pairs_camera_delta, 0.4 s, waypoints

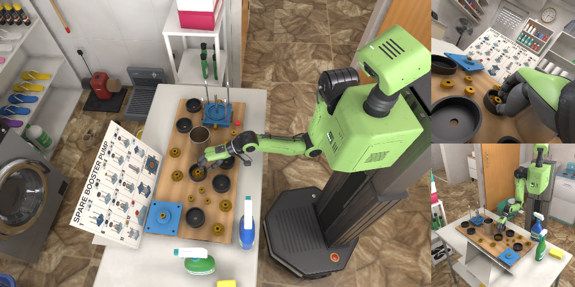R -40 102 1247, -39 59 71, -92 -15 -37, 17, tips 15 31 124, 23 63 125, 6 63 125, -10 40 66. Base. Camera 1169, -7 -54 -84

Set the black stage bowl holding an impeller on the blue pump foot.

position x=+2 y=+14 z=+22 rotation rx=-0.2 ry=+0.0 rz=-0.1 grip=-2 thumb thumb_x=+0 thumb_y=-1 thumb_z=+0 index index_x=+1 index_y=-1 index_z=+0 middle middle_x=+0 middle_y=+0 middle_z=+0 ring ring_x=+0 ring_y=+0 ring_z=+1 | base forward=+0 left=+0 turn_left=+0.1
